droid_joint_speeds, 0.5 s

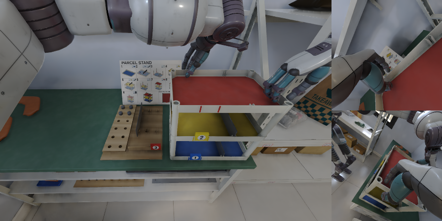R joints -8 103 43 108 134 -78 -66, 558 -399 344, 2 -2 -100, 1 100 -2, 33, tips 21 31 153, 29 85 155, 6 85 154. L joints 134 9 -98 91 63 -97 71, 767 -110 340, 6 39 -92, -100 1 -7, 34, tips 21 -31 153, 34 -85 154, 9 -85 154. Torso joints 450. Base. Head -1 42. Camera 214 -1 594, 74 -1 -67, -2 -100 0

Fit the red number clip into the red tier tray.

[0.08, 0.00, 0.03, -0.02, 0.03, -0.09, 0.06, 0.72, 0.000, 0.000, 0.000, 0.000, 0.000, 0.000, 0.000, 0.000, 0.000, 0.05, 0.02, 0.07, 0.01, 0.04, -0.04, -0.04, 0.71, 0.000, 0.000, 0.000, 0.000, 0.000, 0.000, 0.000, 0.000, 0.000, 0.000, 0.000, 0.000, 0.000, 0.00, 0.00]
